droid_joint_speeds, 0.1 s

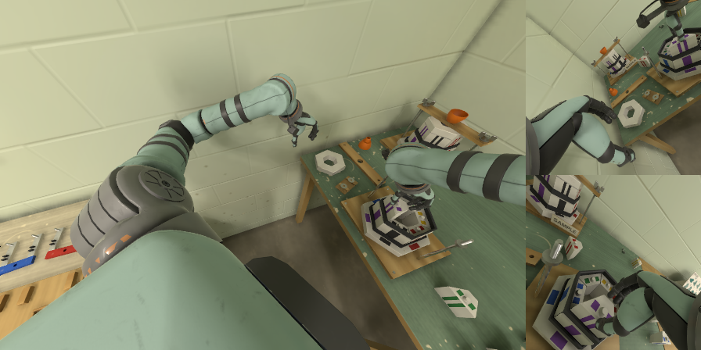R joints 104 23 -112 80 112 -95 167, 526 -72 168, -2 3 -100, 52 -85 -4, 35, tips 12 14 104, 18 62 105, 3 62 105. L joints 37 62 -22 116 86 -91 53, 487 260 250, 0 0 -100, -94 34 0, 54, tips 13 -6 105, 17 -73 106, 4 -73 105. Torso joints 303. Base. Head 42 50. Camera 86 54 644, 42 43 -80, 67 -74 -5

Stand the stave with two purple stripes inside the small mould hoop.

[0.35, 0.79, 0.05, 0.95, -0.32, 0.06, -0.35, 0.40, 0.000, -0.042, 0.000, 0.000, 0.056, 0.000, -0.001, 0.056, 0.000, 0.01, -0.01, -0.01, 0.00, 0.00, -0.01, 0.01, 0.32, 0.000, 0.000, 0.000, 0.000, 0.000, 0.000, 0.000, 0.000, 0.000, 0.000, 0.000, 0.000, 0.00, 0.00, 0.00]
